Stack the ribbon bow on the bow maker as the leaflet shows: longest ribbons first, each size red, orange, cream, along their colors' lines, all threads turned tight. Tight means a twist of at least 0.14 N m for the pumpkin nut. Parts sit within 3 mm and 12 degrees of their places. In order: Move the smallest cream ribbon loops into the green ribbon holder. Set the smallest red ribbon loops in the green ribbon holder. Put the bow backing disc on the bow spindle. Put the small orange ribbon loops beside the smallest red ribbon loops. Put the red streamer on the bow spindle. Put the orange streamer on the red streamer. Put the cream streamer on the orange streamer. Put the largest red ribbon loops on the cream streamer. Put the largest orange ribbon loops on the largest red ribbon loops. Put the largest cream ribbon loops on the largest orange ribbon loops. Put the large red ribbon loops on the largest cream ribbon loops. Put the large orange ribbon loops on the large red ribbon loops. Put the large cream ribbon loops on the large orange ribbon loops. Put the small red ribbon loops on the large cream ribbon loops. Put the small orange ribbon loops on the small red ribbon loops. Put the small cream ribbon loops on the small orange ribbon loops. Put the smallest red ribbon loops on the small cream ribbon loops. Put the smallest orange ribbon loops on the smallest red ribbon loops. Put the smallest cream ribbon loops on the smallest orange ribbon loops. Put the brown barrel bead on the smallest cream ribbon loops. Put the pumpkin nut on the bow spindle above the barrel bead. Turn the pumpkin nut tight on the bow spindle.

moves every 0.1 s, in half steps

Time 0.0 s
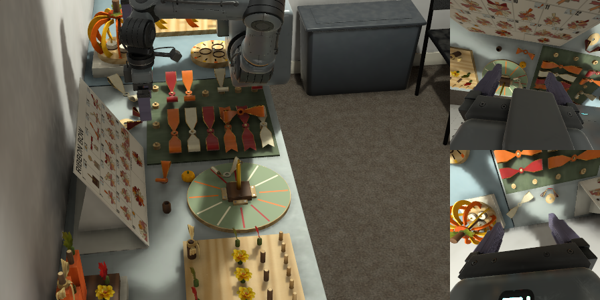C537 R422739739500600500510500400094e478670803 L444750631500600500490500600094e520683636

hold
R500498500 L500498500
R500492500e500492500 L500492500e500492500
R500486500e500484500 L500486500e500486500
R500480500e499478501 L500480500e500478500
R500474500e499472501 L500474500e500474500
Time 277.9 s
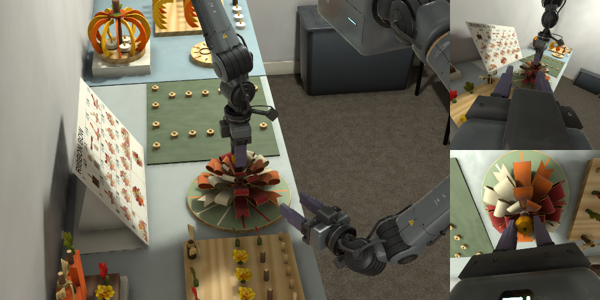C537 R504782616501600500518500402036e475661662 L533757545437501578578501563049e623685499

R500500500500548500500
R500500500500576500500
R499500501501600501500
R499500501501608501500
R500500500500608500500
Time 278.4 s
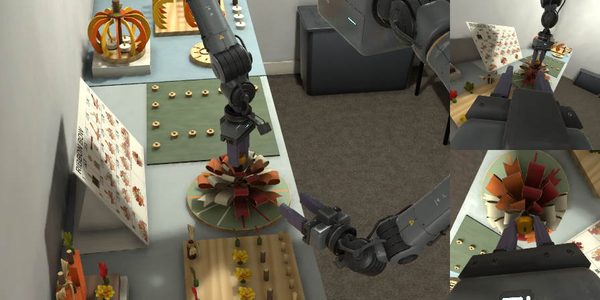C537 R504782616500600500439500421036e474668667 L533757545437501578578501563049e623685499

R500500500500610500500
R500500500500610500500
R500500500500610500500
R500500500501608501500
R499500501503608500500
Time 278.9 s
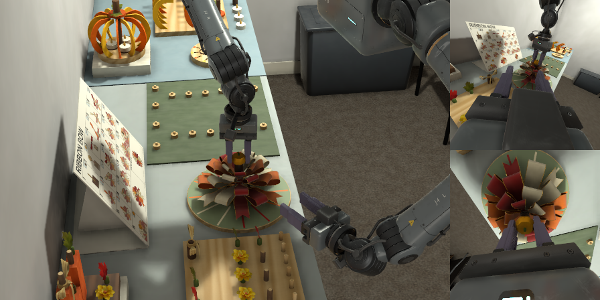C537 R504782616500600500401500515036e474678673 L533757545437501578578501563049e623685499

R499502501500610500500e504524513
R499500501501610501500
R500500500501610501500
R500500500501610501500e503512503
R499500501501608501500e501502499
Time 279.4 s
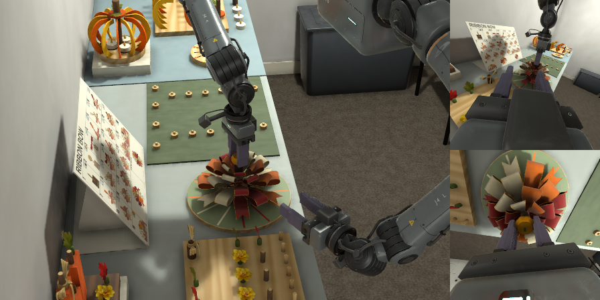C537 R504782616500600500465500594036e475684676 L533757545437501578578501563049e623685499

R499500501503608500500e499494496
R501500501503610500500e500498494
R501500501501610501500e500500497
R501500501501610501500e499498499
R499500501501610499500e501506501
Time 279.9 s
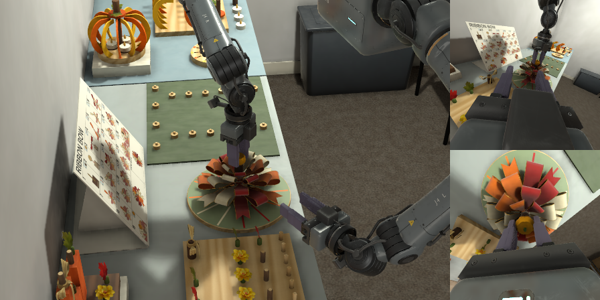C537 R504782616500600500556500583036e475684676 L533757545437501578578501563049e623685499

R499500501501610499500e500500500
R501500501500608500500e500498500
R501500501500608500500e500496497
R500500500501610499500
R500500500501610499500e500498497
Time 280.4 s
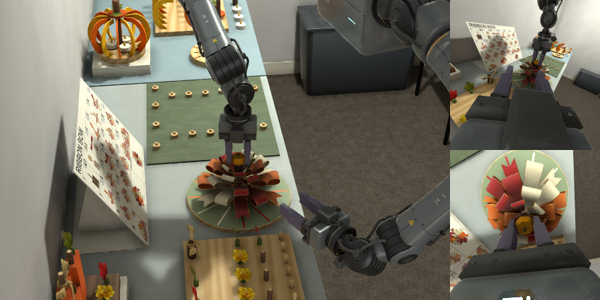C537 R504782616501600500598499482036e475685677 L533757545437501578578501563049e623685499

R500500500501610501500e499496499
R500500500500606500500
R499500501500586500500
R499500501500560500500e503510503
R499500501501534501500
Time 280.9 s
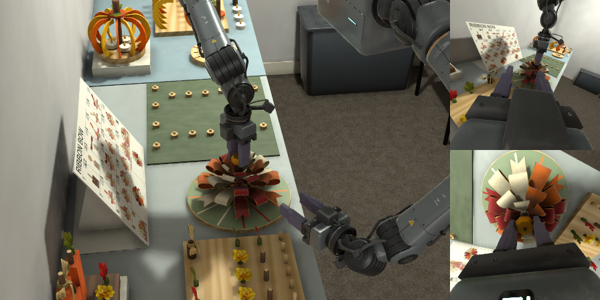C537 R504782616501600500557499418036e476687678 L533757545437501578578501563049e623685499

hold
hold
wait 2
R499500501500500500510
R499500501500494500508
R500500500501474501500
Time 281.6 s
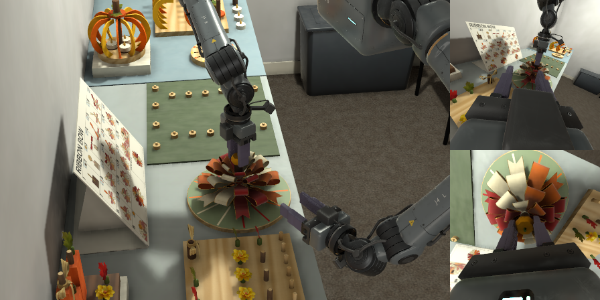C537 R504782616501600499556499417036e476687678 L533757545437501578578501563049e623685499

R500500500501452501500
R499500501500424500500
R500500500500400500500e495474486
R501500499500392500500
R501498499500390500500
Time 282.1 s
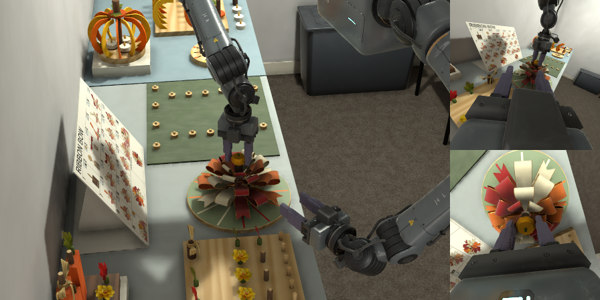C537 R504782616500600500598500480044e474682675 L533757545437501578578501563049e623685499

R500500500500390500500e495468483
R500500500500390500500
R500500500500392500500
R500500500500392497500e498466480
R500498500500390500500
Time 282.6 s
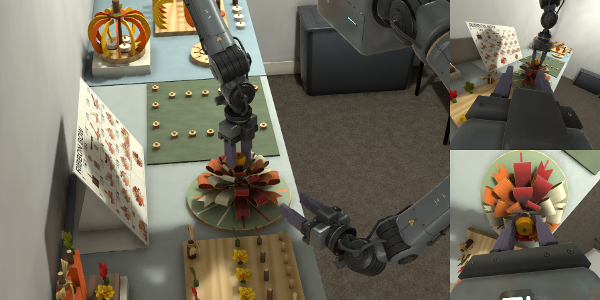C537 R504782616501600501566499576044e474673670 L533757545437501578578501563049e623685499

R500498500500390500500
R500500500500390500500e502468479
R500500500499390499500
R500500500499390499500e502484490
R500500500500390500500e500496497
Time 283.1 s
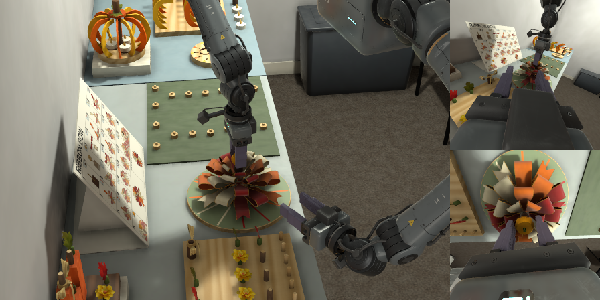C537 R504782616500600500476500597044e474666665 L533757545437501578578501563049e623685499

R500500500500392500500e500500500
R500500500500392500500e498502504
R500500500500390500500e499498501
R500500500499390499500e500504503
R500500500499390499500e500496500
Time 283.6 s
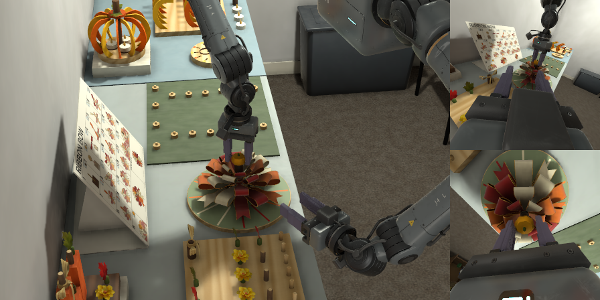C537 R504782616500600500401500516044e474666665 L533757545437501578578501563049e623685499

R500500500500390500500e500500500
R501500499500390500500e500502500
R500500500500390500500e500502500
R499500501500390500500e500494497
R500500500499390499500e502494496
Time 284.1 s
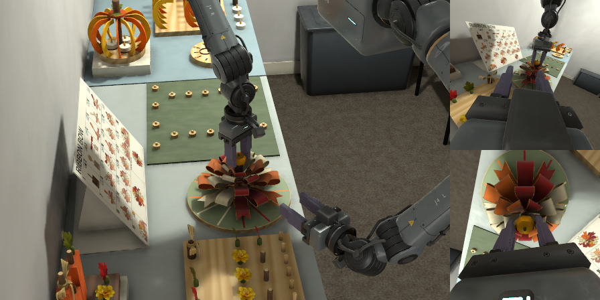C537 R504782616500600500438500422044e474666664 L533757545437501578578501563049e623685499

R501500499499390499500
R500500500500394500500
R500500500500414500500
R500500500500440500500
R499500501500468500500
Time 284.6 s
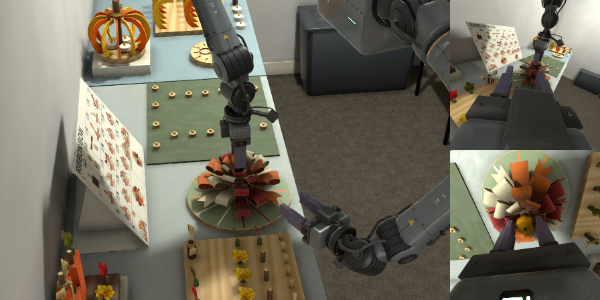C537 R504782616500600500520500402044e476660660 L533757545437501578578501563049e623685499

hold
hold
hold
R500500500500500500486
hold
R500500500500502500500
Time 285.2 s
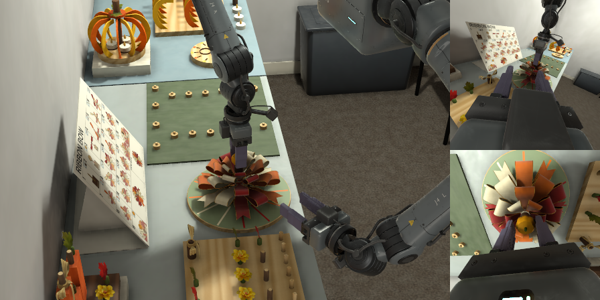C537 R504782616500600500524500403039e476660660 L533757545437501578578501563049e623685499

R500500500500506500500
R500500500500524500500
R500500500500548500500
R500500500500578500500
R500500500500600500500
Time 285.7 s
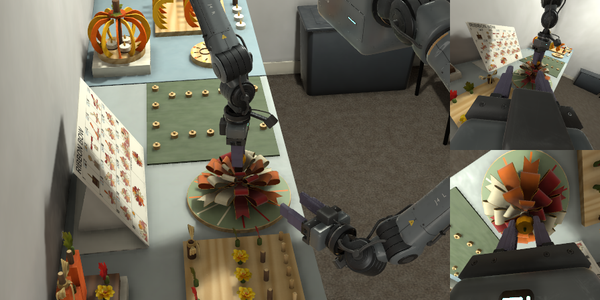C537 R504782616501600500477500403035e475663663 L533757545437501578578501563049e623685499

R500500500500606500500
R500500500501608501500
R500500500501610501500
R500500500500610500500
R499500501500610500500
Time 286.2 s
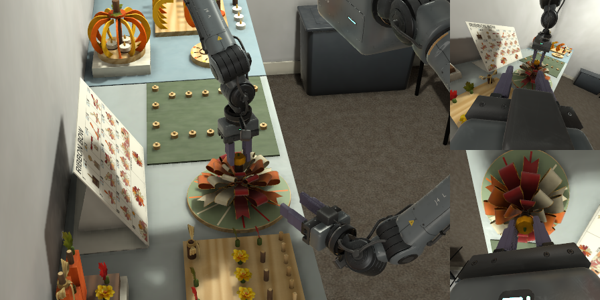C537 R504782616501600500404500472035e474673670 L533757545437501578578501563049e623685499

R499498501501610501500
R500498500501608501500e502524511
R500500500500608500500
R500500500500610500500
R500498500501610501500
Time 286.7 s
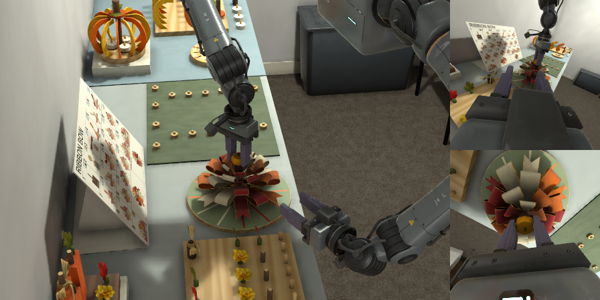C537 R504782616501600500428501570035e474681675 L533757545437501578578501563049e623685499

R499498501501608501500
R499500501501610501500e500502500
R499500501503610500500
R499498501503610500500e499494493
R500500503503610500500e499494496
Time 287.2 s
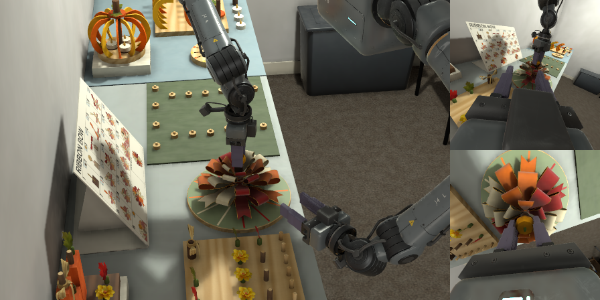C537 R504782616500600500526500597035e475684676 L533757545437501578578501563049e623685499

R499498501503608500500e500496494
R501500501503608500500e500498494
R500500500501610501500e501504499
R500498500501610501500e500500497
R501498501501610499500e500498497
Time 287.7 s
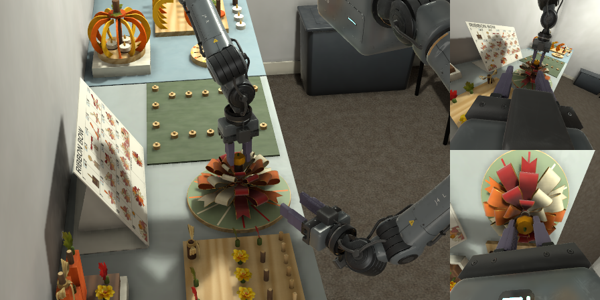C537 R504782616500600500597500525035e475684676 L533757545437501578578501563049e623685499

R500498500501610499500e499494499
R500498500501610499500
R500498500501610499500e500502500
R501500501500606500500e499496499
R500500500500584500500
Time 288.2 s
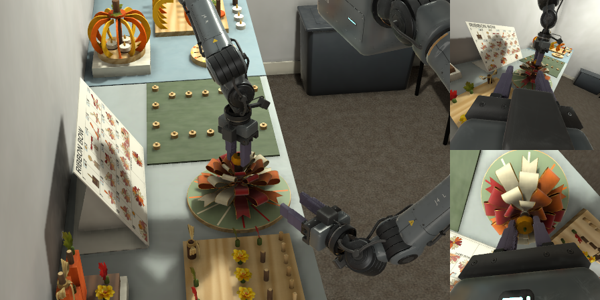C537 R504782616500600500572500431035e475684676 L533757545437501578578501563049e623685499

R500498500500560500500
R499498501500534500500
hold
hold
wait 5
R499498501501500501510
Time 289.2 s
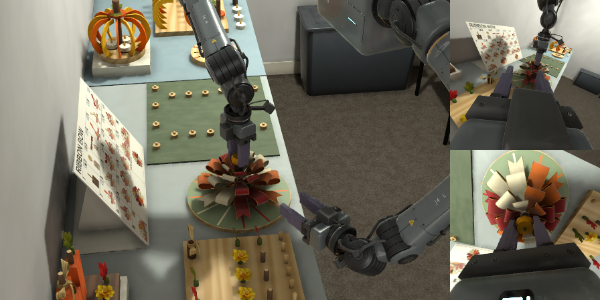C537 R504782616501600500556499417035e475687678 L533757545437501578578501563049e623685499

R499498501501496501509
R499498501500476500500
R500498500500452500500
R500498500501426501500e495476483
R500498500501406501500
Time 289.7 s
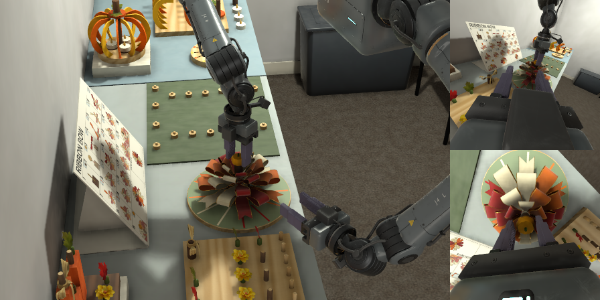C537 R504782616500600500582500442044e475684676 L533757545437501578578501563049e623685499

R500500500500396500500
R500500500501394499500e495468483
R500500500500394500500
R499500499500394500500
R501500501500394500500e498470483
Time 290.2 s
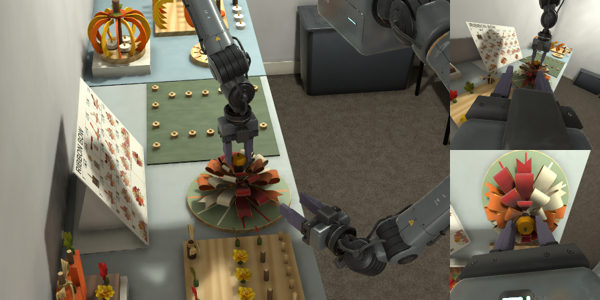C537 R504782616500600500596500529044e474676672 L533757545437501578578501563049e623685499

R500500500499394499500
R500500500500394500500e499464479
R500500500500394500500
R499498499500394500500
R500500500500396500500e502482487
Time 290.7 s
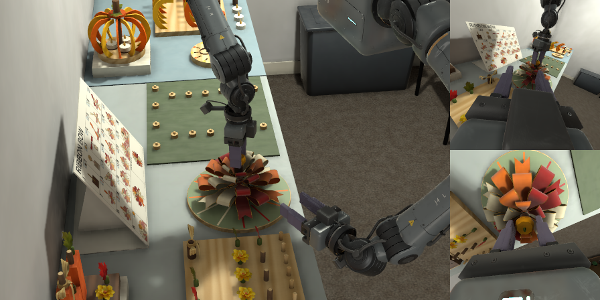C537 R504782616500600500525500597044e474667666 L533757545437501578578501563049e623685499

R500500500499394499500e502490493
R501500501499394499500e500496500
R500500500500394500500e502498496
R501500499500394500500e498504504
R501500499500394500500
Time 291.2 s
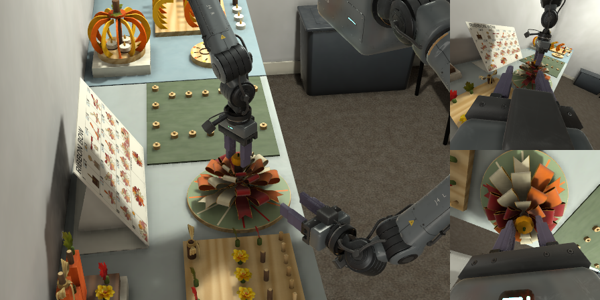C537 R504782616500600500423500564044e474666665 L533757545437501578578501563049e623685499

R499500501500398500500e500500500
R499498499499416499500
R501500501500442500500
R500500500500468500500
hold
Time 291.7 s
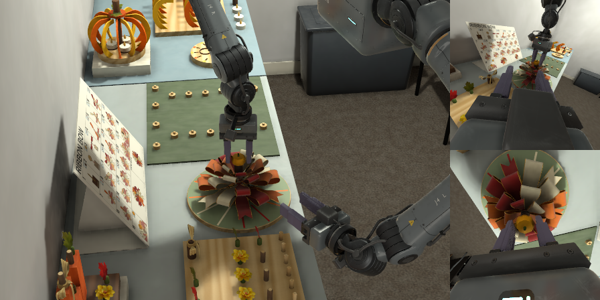C537 R504782616500600500400500503044e474664664 L533757545437501578578501563049e623685499

hold
hold
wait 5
R500502500500500500486
hold
R501500499500502500500
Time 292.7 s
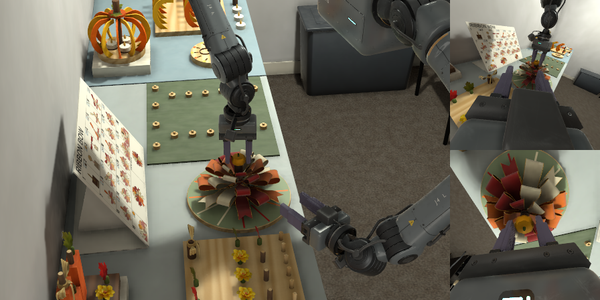C537 R504782616500600500400500501044e474664664 L533757545437501578578501563049e623685499

R501498499500506500500
R500500500500522500500
R499500501500544500500
R499500501500572500500
R500500500500592500500
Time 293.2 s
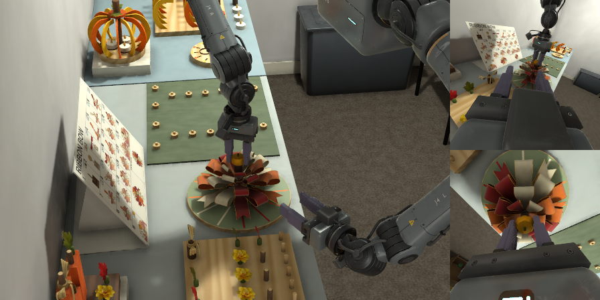C537 R504782616501600500406501535036e474668666 L533757545437501578578501563049e623685499

R500500500501600501500
R500500500501602501500
R499500501501602501500
R499500501500602500500e501526518
R499500501501602501500
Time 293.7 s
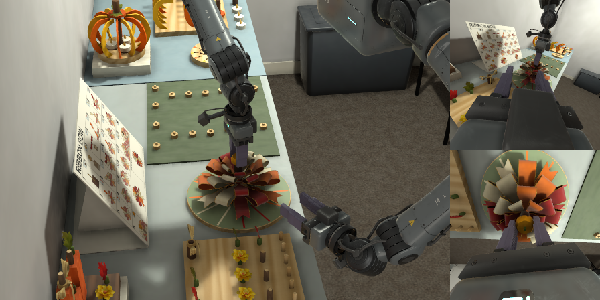C537 R504782616501600500477500597036e474677672 L533757545437501578578501563049e623685499

R499500501503602500500
R499500501503602500500
R501500501501602501500e504522510
R501500501501602501500
R500500500501602499500e503510503
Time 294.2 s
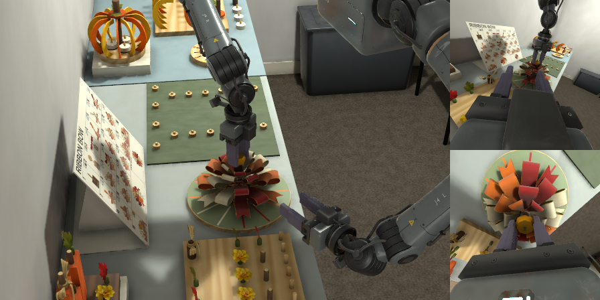C537 R504782616500600500568500573036e475684676 L533757545437501578578501563049e623685499

R500500500501604499500e500500500
R500500500500600500500
R500500500500582500500e499496499
R500500500500560500500
R500500500500532500500e500496497
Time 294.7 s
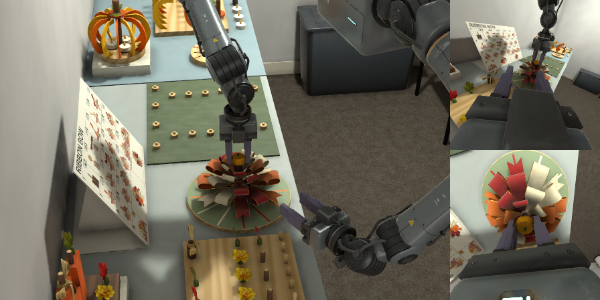C537 R504782616500600500600500502037e475684676 L533757545437501578578501563049e623686499

R500500500500512500500
hold
hold
hold
R500500500500522500500
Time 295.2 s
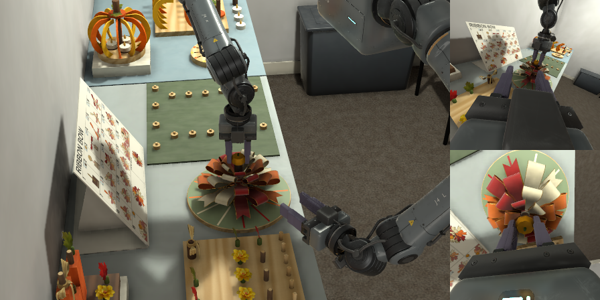C537 R504782616500600500600500497036e475684676 L533757545437501578578501563049e623685499

R500500500500544500500
R500500500500552500500e501504501
R500500500500548500500e496486493
R500500500500530500500
R500500500500512500500
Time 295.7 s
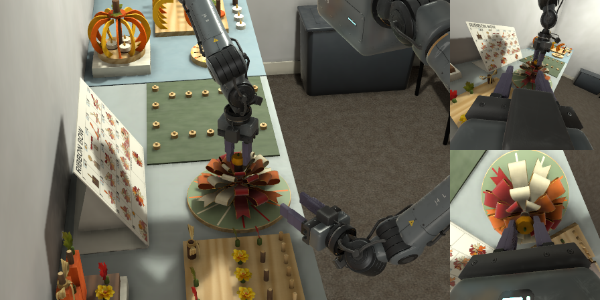C537 R504782616500600500592500460036e475683676 L533757545437501578578501563049e623686499

hold
hold
R500500500500502500510
R500500500500502500509
hold
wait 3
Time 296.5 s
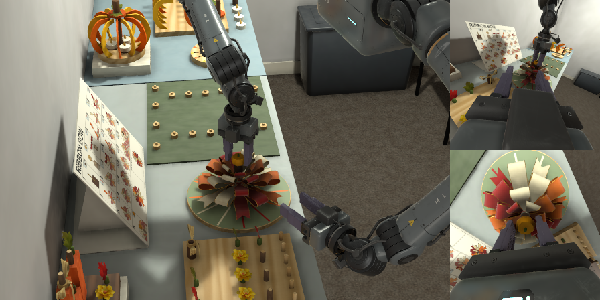C537 R504782616500600500591500459045e475683676 L533757545437501578578501563049e623685499

R500490500
R500474500
R501454501e490458495
R507434502e486426485
R520426504e489416480
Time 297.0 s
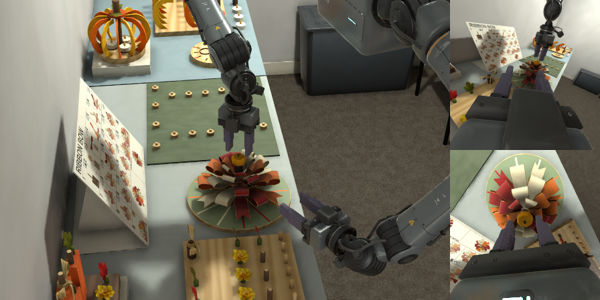C537 R505772616500600500591500458045e473674675 L533757545437501578578501563049e623685499

R536434510e496438481
R542450513e501456483
R534466510e502458482
R520480504e502464485
hold
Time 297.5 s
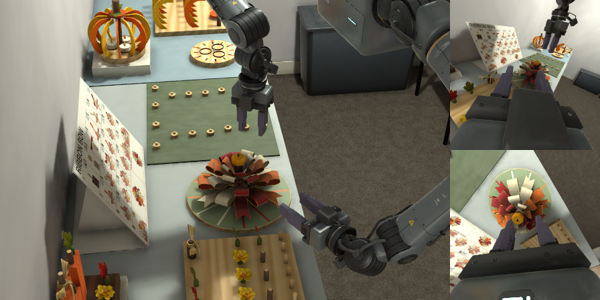C537 R514760618500600500591500458045e472660670 L533757545437501578578501563049e623685499

hold
hold
R500500500
hold
hold
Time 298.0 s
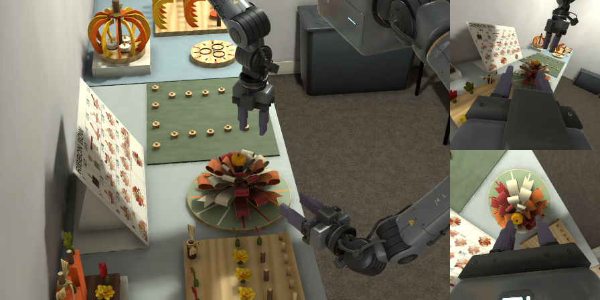C537 R514759618500600500591500458045e472660670 L533757545437501578578501563049e623685499

hold
hold
hold
hold
hold
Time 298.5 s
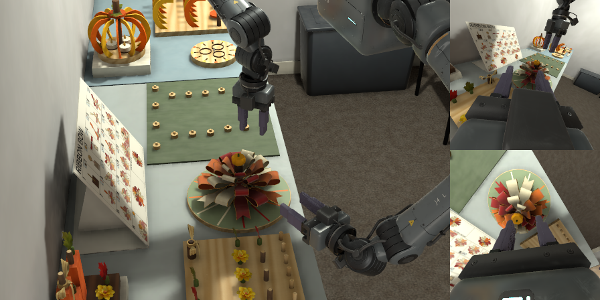C537 R514759618500600500591500458045e472660670 L533757545437501578578501563049e623685499

done
